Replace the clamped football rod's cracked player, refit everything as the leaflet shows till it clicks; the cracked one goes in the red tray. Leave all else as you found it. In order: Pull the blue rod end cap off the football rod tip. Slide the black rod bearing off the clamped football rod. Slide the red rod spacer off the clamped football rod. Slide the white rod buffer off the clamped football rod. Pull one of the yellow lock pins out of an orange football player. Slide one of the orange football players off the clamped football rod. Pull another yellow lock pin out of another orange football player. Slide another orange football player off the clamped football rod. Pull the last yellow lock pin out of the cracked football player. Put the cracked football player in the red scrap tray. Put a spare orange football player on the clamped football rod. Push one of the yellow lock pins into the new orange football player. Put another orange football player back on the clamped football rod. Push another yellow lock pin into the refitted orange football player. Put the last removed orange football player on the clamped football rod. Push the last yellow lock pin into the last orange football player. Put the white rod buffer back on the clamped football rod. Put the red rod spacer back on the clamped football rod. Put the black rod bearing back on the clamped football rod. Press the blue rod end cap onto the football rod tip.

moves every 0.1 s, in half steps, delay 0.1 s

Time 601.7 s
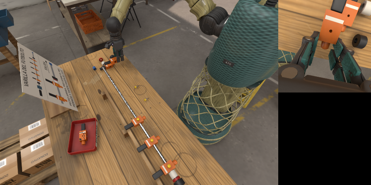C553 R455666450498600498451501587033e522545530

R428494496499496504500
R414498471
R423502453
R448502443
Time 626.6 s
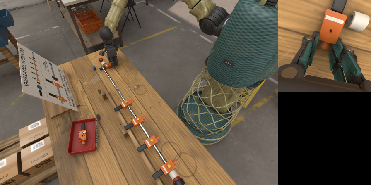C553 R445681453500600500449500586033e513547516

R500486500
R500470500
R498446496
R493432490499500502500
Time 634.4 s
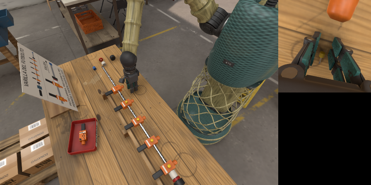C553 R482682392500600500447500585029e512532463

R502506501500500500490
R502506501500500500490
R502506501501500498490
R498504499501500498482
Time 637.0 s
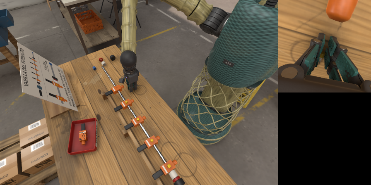C553 R482683392500600500447500585011e494565496

R501442498496500505500
R501430498494500508500
R500438497488498516500
R498448496485498524500
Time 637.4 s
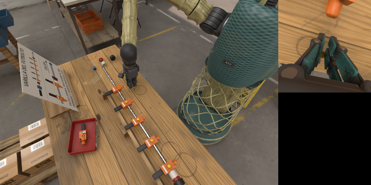C553 R481670392495600496447501585011e498561504

R496450495481498528500
R498450493477496530500
R498452493477496530500
R495456494477498530500
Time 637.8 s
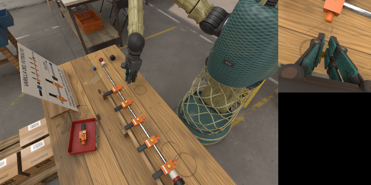C553 R481659391474595480445502583011e503560515

R492462491476498532500e511520546
R490470490476496532500e505530544
R486480489477496530500e499536534
R482486487477498530500
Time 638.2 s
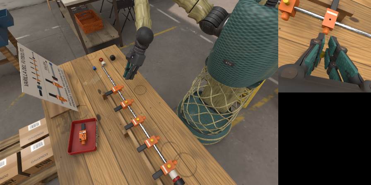C553 R479652389455582464442503581011e505565523

R482492487476498532500
R482494487476496532500
R481496486476496532500
R481496486476498532500
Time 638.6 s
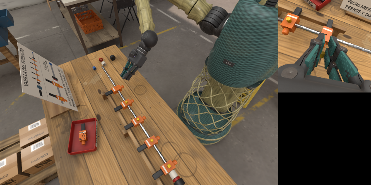C553 R475650386439562451440503580011e503576528

R482496487476498532500
R482496487476496532500
R481496486476496532500
R481498486476496532500
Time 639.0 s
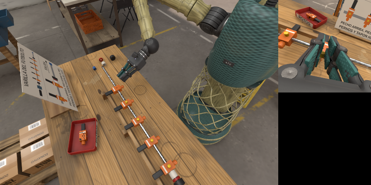C553 R471649383428537441437502578011e499587529

R480498487477498530500
R481498488477498530500
R484500488480498527500
R486506489483498522500
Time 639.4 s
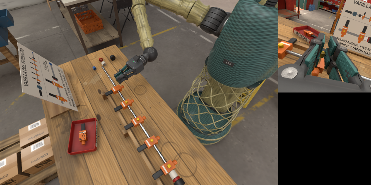C553 R466648381424510436435501576011e496595526

R487514490489498514500
R490518493495498506500
R496512495498500503500
hold
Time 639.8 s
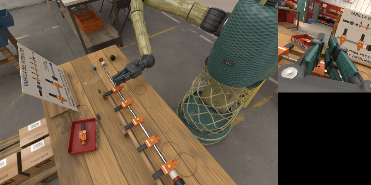C553 R464651379425498434434500575011e494598523

hold
R500504503
R500510503
R500512503
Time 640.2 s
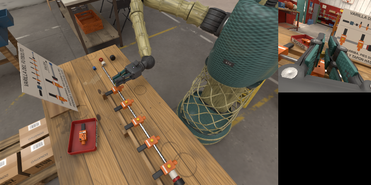C553 R464651379425498434434500575011e493598523

R500512500
R501510498
R501508498
hold
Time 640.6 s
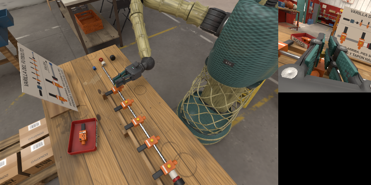C553 R464654379425498434434500576011e493599522

hold
hold
R500506500
R500514500
R500520500
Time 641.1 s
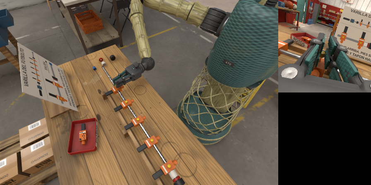C553 R464655379425498434434500575011e493599522

R500522500
R500522500
R500522500
R500516500
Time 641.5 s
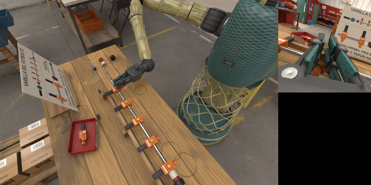C553 R464658379425497434434500575011e492600520

hold
hold
R500508500
R500504500
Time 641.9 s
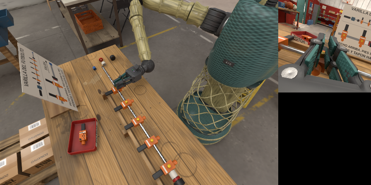C553 R464658379425497434434500575011e492600520

R500500500
R500498500
R500496500
hold
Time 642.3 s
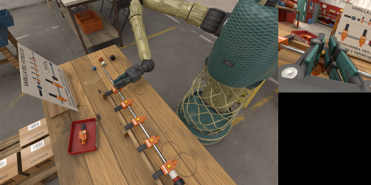C553 R464658379425498434434500575011e492600521

hold
R502498501
R502500501500500500518
hold
hold
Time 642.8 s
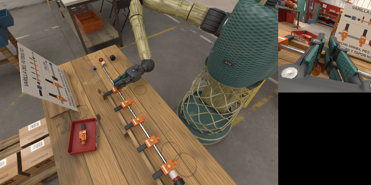C553 R464658380425498434434500575023e492600521

hold
hold
R501500498
hold
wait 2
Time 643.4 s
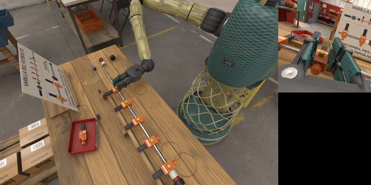C553 R464658379425498434434500575029e492600521

R505486504
R508474506502500501515
R510466510504498501500
R509468514508494499500
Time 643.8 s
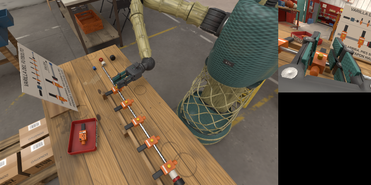C553 R465654381425499434434499575045e494599525

R503480522514490498500
R498492529522486497500
R496498532528482496500
R498500533531482496500e554552588
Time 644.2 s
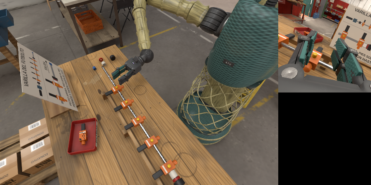C553 R465651387432512428427490567044e503602541

R498500533531482496500e553570580
R496500532529480494500
R497498530526482495500
R500498527525484496500
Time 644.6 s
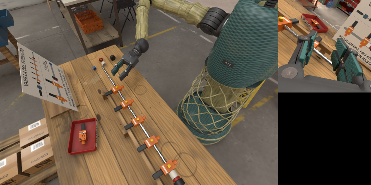C553 R464651394443530424418480553044e513616555

R500500527528484496500
R497500528528482496500e519534522
R497500530528482496500e515522516
R499500532529480494500
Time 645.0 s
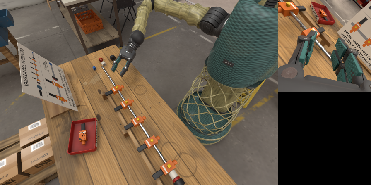C553 R464651400453547425412473538044e518624560

R499500534532480494500
R498500533534480495500
R498500533534480495500
R499498534532480494500
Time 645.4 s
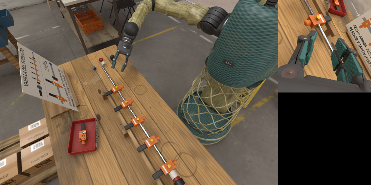C553 R463651408467565432406470518044e519624561

R497498538532480494500
R490500540534480495500
R480502543534480495500
R470504547534480495500
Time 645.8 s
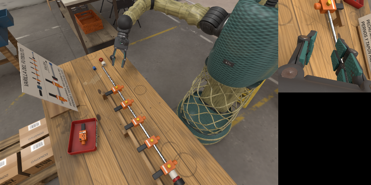C553 R461651417479580444404472496044e517620560

R460506553534480495500
R448508559534480495500
R438508563534482495500
R431510569535482496500
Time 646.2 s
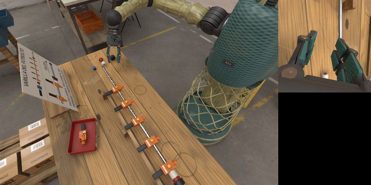C553 R450653430490592462405479476044e514613556

R427510571535480496500
R426510569535480496500
R426510569534482498500
R431516566532482497500
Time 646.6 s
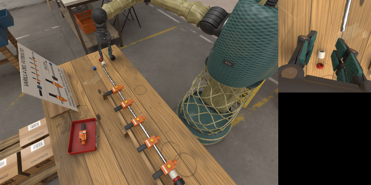C553 R435655445497599483410490458044e510603550

R438526559530484497500
R455546544523490500500
R472562527514494501500
R488556513
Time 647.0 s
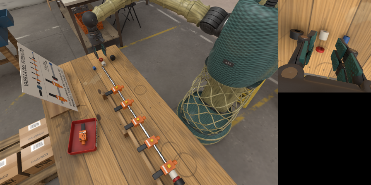C553 R425665455501600498414500449044e506598544

R495538504
R500516500503500502500
hold
hold
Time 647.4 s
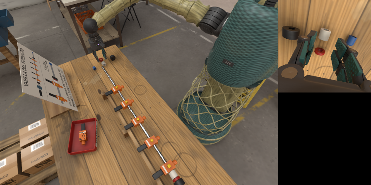C553 R424670455500600500414500448044e505598543

hold
hold
hold
R505498496
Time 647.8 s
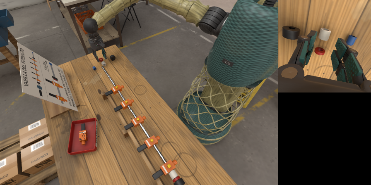C553 R424670455500600500414500448044e505598543

R505498496
R504498495
hold
hold
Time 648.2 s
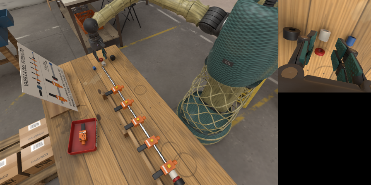C553 R424670455500600500414500448044e505597542

R502500501
R500506503
R501516506
R502530507500502500500
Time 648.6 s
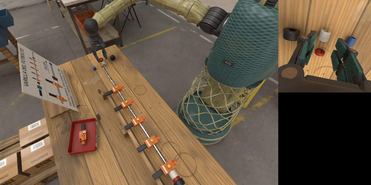C553 R425671455500600500414500448044e505598543

R502546507
R502548504
R502536501
R501516498
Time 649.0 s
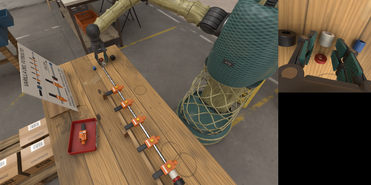C553 R425680456500600500414500449044e505600543

R502504497
hold
hold
hold
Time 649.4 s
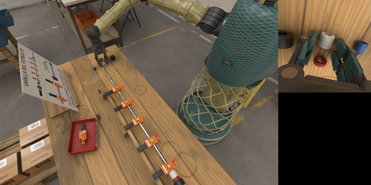C553 R424681456500600500414500449044e505600543

hold
R504498498500500500460
R503500500500500500460
R503500500500500500460
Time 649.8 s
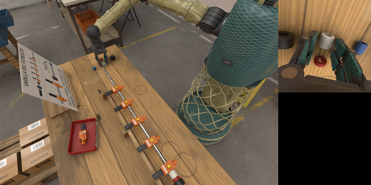C553 R425681456500600500414500449027e505600543

hold
hold
hold
hold
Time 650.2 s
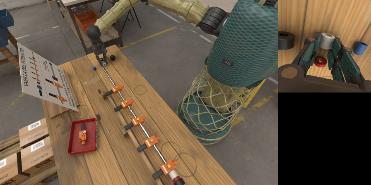C553 R425681456500600500414500449026e505600543

hold
hold
hold
R498502503
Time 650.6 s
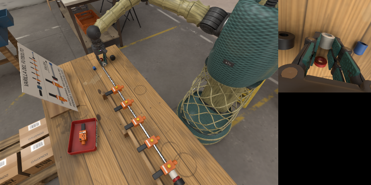C553 R425681456500600500414500449026e505600543

R498502503
R499502502
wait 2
R500488500
R500472500
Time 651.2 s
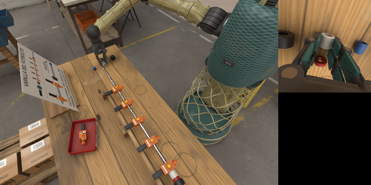C553 R425681456500600500414500449026e505600543

R502446494
R502428484
R501436458
R505456434
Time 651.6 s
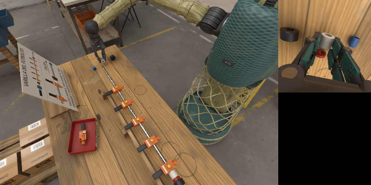C553 R424670455500600499414500449026e504596541

R508474419500498500500
R513486420
R517494438
R516498459
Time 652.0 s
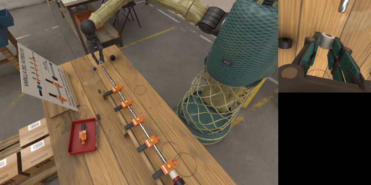C553 R425665439500600500414500448026e500587530

R510500483
hold
hold
hold
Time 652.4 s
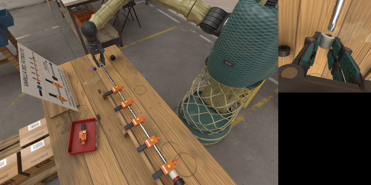C553 R427664434500600500414500448026e499587529

hold
hold
R505494494
R506492492
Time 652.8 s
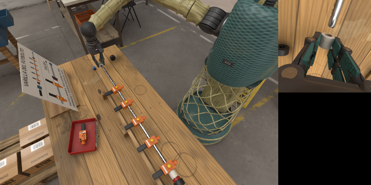C553 R426665436500600499414500448026e499587529

hold
hold
hold
hold
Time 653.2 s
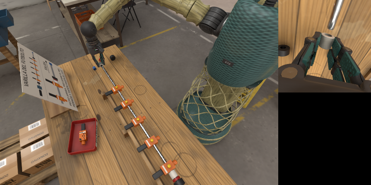C553 R427664434500600500414500448026e499587529

R504502495
R510502487
R516500475
R521496468
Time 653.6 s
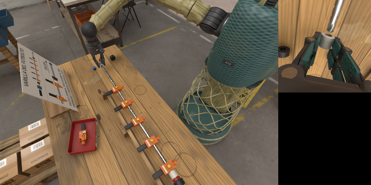C553 R428665433500600499414500449026e499586528

R521496468
R519500472
R512498484
hold
